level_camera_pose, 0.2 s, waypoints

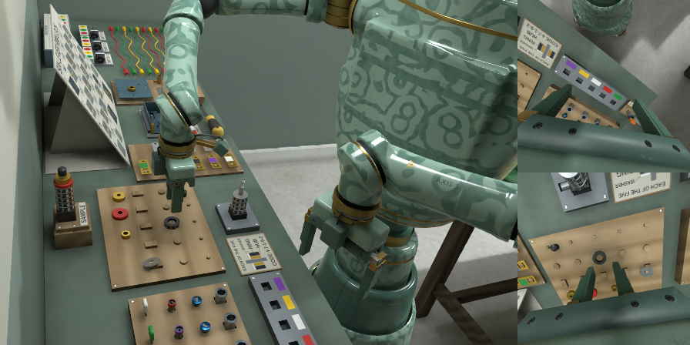R -82 613 764, 0 100 1, 36 1 -93, 32. L 203 543 547, 0 100 0, 69 0 -72, 110. Base. Camera 688, 8 56 82, 99 -15 0
R480653441500600501536501407032 L551636387500600500569500428110 B500500500

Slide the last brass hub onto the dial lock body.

R467656435500600501536501407032
